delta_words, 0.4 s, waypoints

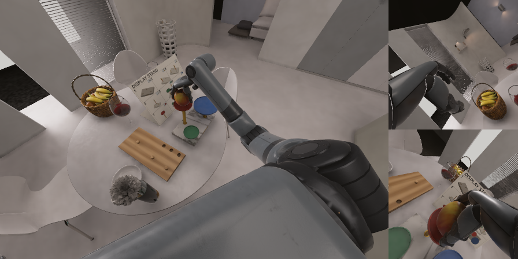R -63 469 523, 0 100 1, -94 0 35, 76, tips 17 -3 124, 27 88 125, 6 90 125, -16 85 121. L -561 211 293, -17 79 59, 14 61 -78, 60, tips 17 -9 124, 27 -85 125, 6 -85 125, -16 -85 121. Base. Head -24 55. Camera 1449, 0 82 57, 100 0 0

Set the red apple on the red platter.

R down 7 tipaway 0 close 15t500512502i500489501m499494499r500500500 L right 0 tipaway 0 open 1t500500500i500500500m500499500r500500500 B500500500
